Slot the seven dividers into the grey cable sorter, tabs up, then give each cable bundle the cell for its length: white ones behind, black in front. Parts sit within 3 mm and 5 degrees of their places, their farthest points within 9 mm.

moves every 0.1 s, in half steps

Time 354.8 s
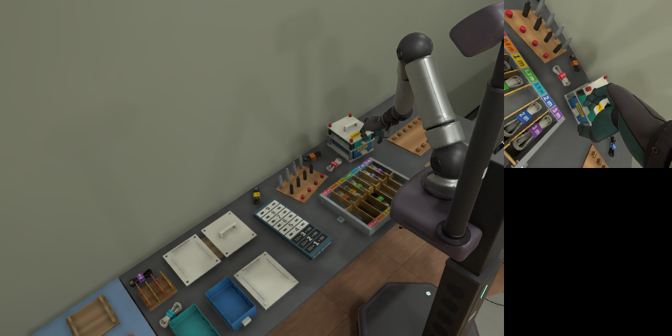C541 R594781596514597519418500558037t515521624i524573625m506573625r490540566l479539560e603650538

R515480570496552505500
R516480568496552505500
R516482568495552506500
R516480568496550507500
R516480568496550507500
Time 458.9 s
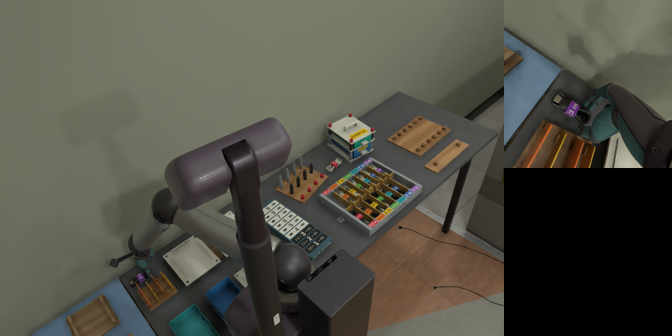C541 R358815472513598483443522579037t515521624i523573626m506573625r490540566l478539560e419690435

hold
hold
Rt500506500i500493499m500495500
Rt500512500i500488499m500489500
Rt500508500i500492500m500492500
Rt500504499i500500499m500500499r500500499l501500499
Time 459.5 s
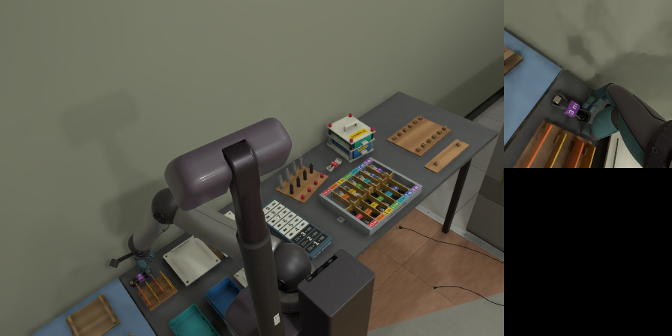C541 R357815472512598483443521579025t515526625i524566626m506566626r490540566l478539560e419690435

Rt501514496i499495498m500498498r500500497l501500497
Rt503524491i498490496m500493496
R502494501t503523492i498488497m499491496r500500497l501500497
R503478499t503524492i498484496m499487496r500500497l501500497
R503456499m499487495
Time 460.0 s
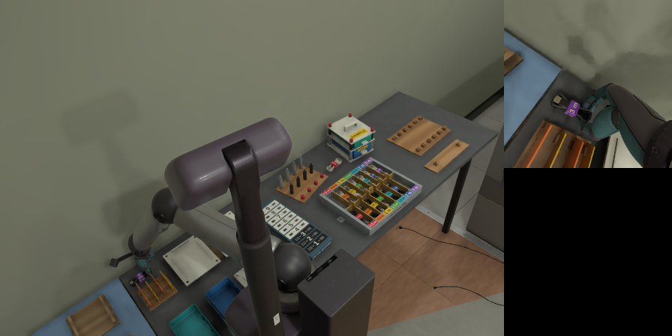C541 R357814472513598483443521579022t515530623i523567625m506567625r491540561l480539555e419689435

R503420499r500500497l500500498
R510394503500502500500r500500497l500500498
R541390511503512499500
R581406522506524496500
R616434532508536493500r499501498l500501499
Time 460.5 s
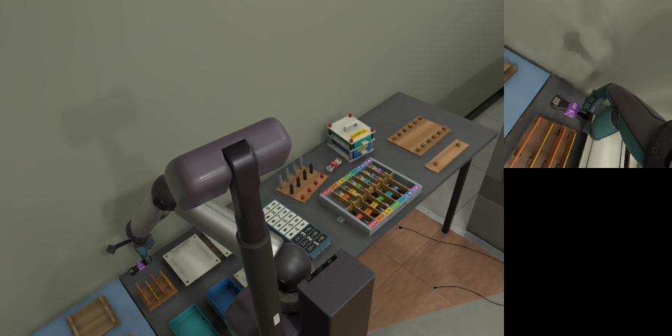C541 R364796474512598484449520584022t515530623i524567626m505567625r491540558l479539553e424674432

R635458537511542492500e517438460
R644474541510544489500e511454463
R648480543510544489500t504524492i498484495r500501499l500501499e509464469
R644482541510544489500e507472472
R636486540508542488500e505480480
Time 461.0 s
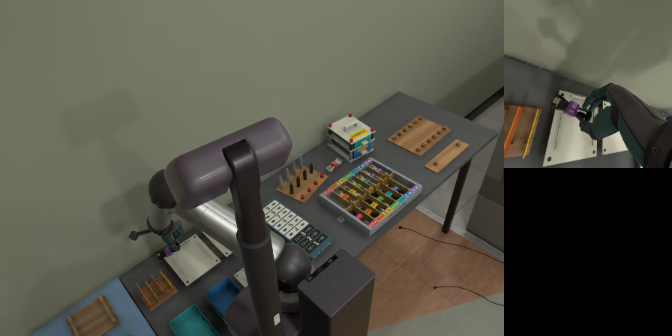C541 R392791482514598487477517596022t515530624i523567626m505567625r490541557l478541551e426664424

R609488531506534492500r500502499l500501499e503488488
R581492522504524493500e503492495
R548494512e502496496
Re501500498
hold
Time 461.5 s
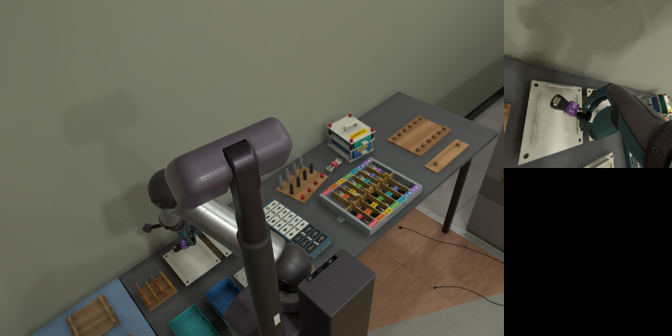C541 R404790486516598487491515598022t515529624i523567626m505567625r490543556l478542551e427662423

hold
hold
hold
B499498500
B497493500
B494485500
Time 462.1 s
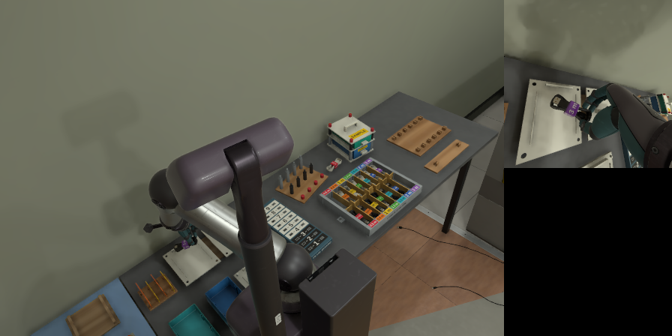C541 R406791486517598487491515598022t515529624i523567626m505567625r490543556l478542551e428662423

R506496501 B491477500
B489469500
B486462499
B483456499
B481451500
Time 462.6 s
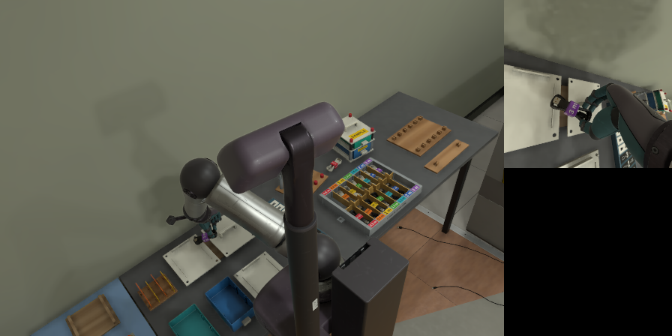C541 R426790493517598487491515598022t515529624i523567626m505567625r490543556l478542551e446662429

B479446500
B478442499
B476439499
B475436500
B475434500
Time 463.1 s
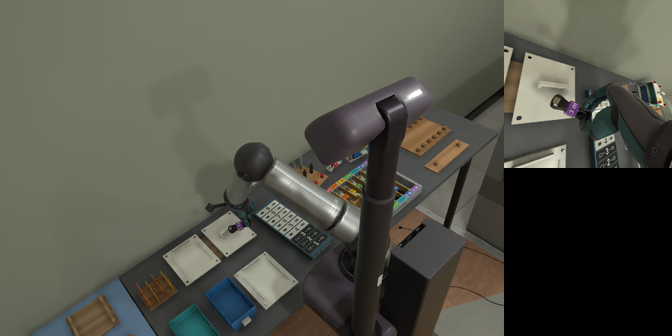C541 R460790504517598487491515598022t515529624i523567626m505567625r490543556l478542551e479662440

B475434499
B475434499
B475435499
B476437500
Rt503523492i498483494m500489496 B477441500
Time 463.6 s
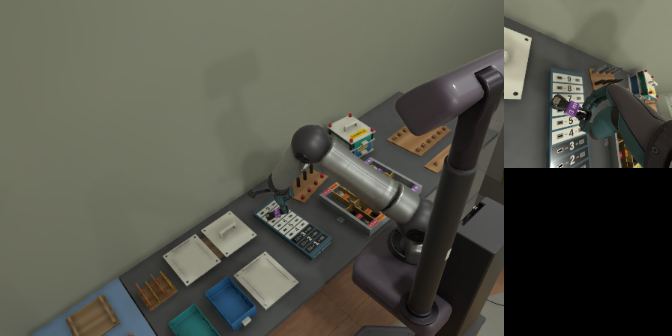C541 R496790516516598486491515598022t515529624i523567626m505567625r490543556l478542551e515662452

B479445500
B481450499
B483455499
B485461499
B488468500
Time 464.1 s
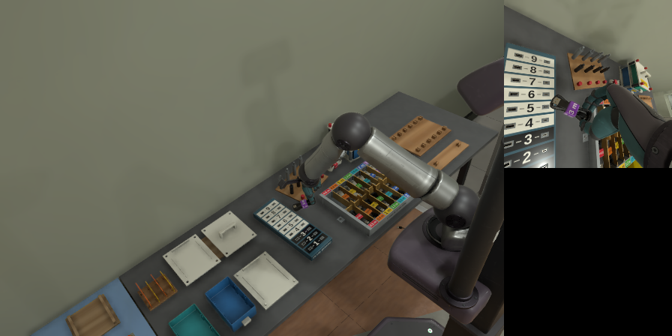C541 R521790525516598486491515598022t515529624i524567625m506567625r490543556l478542551e542662461

B490475500
B493483500
B496491500
hold
hold
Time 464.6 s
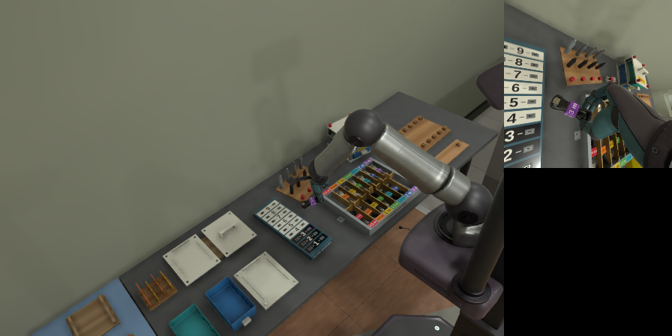C541 R528790527516598486491515598022t515529624i524567625m506567625r490543556l478542551e550662463

hold
hold
hold
R523496507501506498500
R545496513502514496500
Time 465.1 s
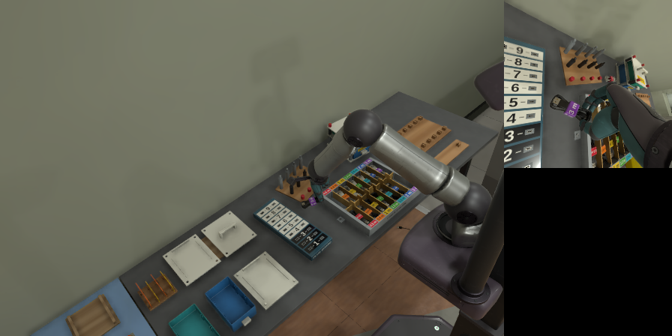C541 R529790527517598486493515599022t515529624i524567625m506567625r490543556l478542551e550662463

R584496523504524493500
R613494533504534491500
R636492540505540489500
R644492541504544487500
R650492544504546487500
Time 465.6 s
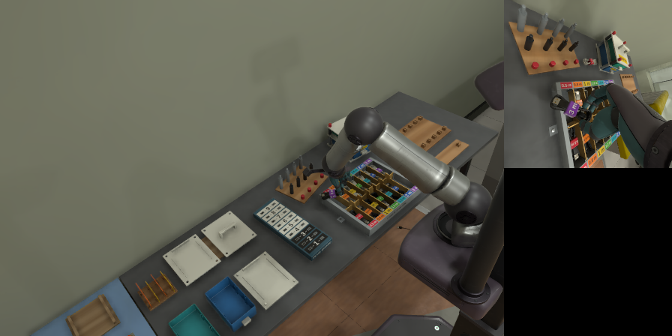C541 R551789534520597485517512598022t515529624i524567625m506567625r490543556l478542551e551662465

R650492544503546484500
R650492544503546486500e521510553
R650492544501546485500t505523492m500489496e527512560
R652492545501546485500e530514566
R650492544499544484500
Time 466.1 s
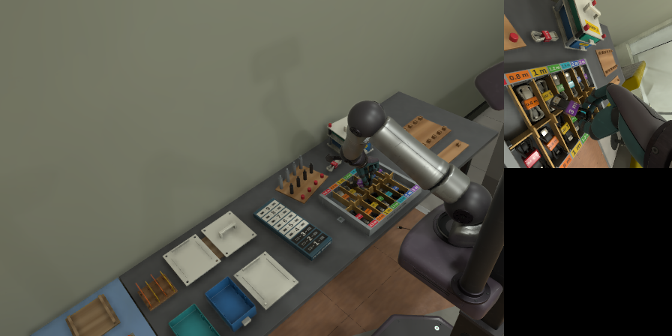C541 R580788542524595479548507588022t516529624i524567625m506566625r490543556l478542551e555664475

R650492544498544486500
R650492544498544486500
R652494545496546485500
R648498543496546485500
R638516541495542487500
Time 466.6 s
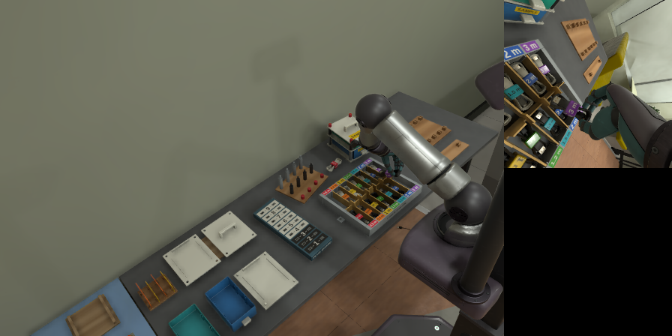C541 R609787551526591469572503569022t516529624i524567625m506566625r490543556l478542551e563669489

R619534534496534489500
R583546522496524494500
R548546512
R521532503
R507518499
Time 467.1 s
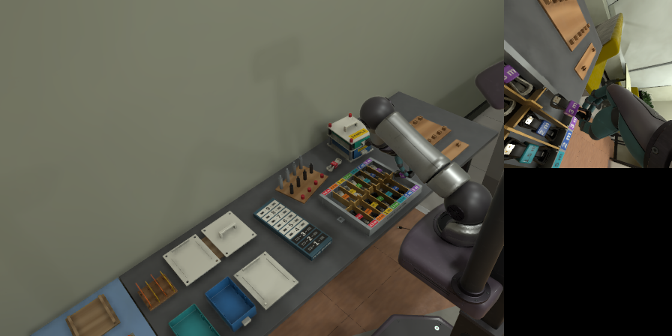C541 R622795555525590463581502559022t516529624i524567625m506566625r490543556l478542551e569679501

Rt502523492i497482494
hold
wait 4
R498498499
hold
hold
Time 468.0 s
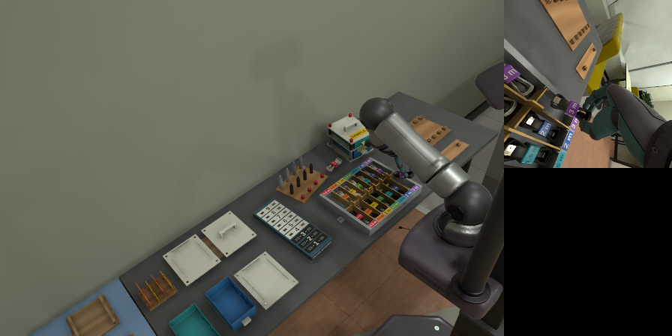C541 R622796555525590464581502559022t515529624i523567625m506566625r490543556l478542551e569680501

R499498497
hold
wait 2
R499506497501504498500
R497516496502506496500
R495526496502506496500
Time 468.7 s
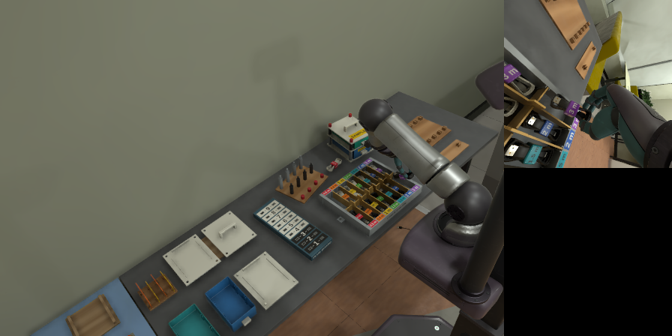C541 R622797554525590463582500557022t515529624i523567625m506566625r490543556l478542551e568681501

R497534496e497532512
R498538499503504499500
R501540498
R501538498
R501532498
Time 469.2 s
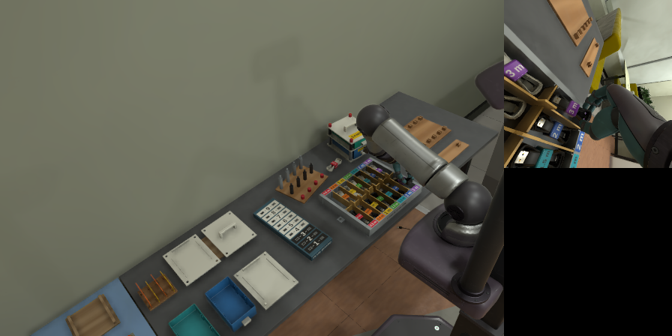C541 R621805554525590464583499555022t515529624i523567625m506566625r490543556l478542551e567687503

R501522498
hold
R501504498
hold
hold
Rt502512497i499491497m500495498
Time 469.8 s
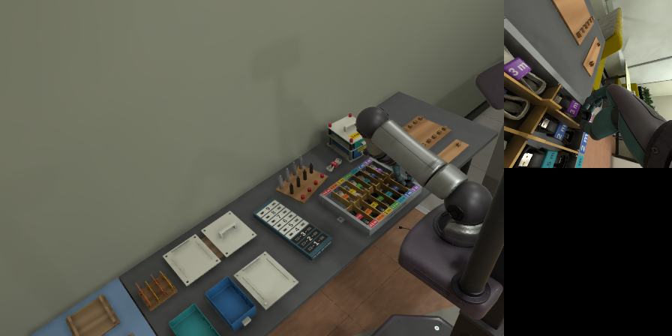C541 R621807554525590464583499555022t514529624i523567625m506566625r490543556l478542551e567690504

Rt501500500i500499500m500499500
Rt500498500i500502500m500502500
Rt500496500i500504500m500505500
Rt500490500i500511500m500511500r500499502l500499501
Rt500476500i500522500m500517501r500497503l501498505
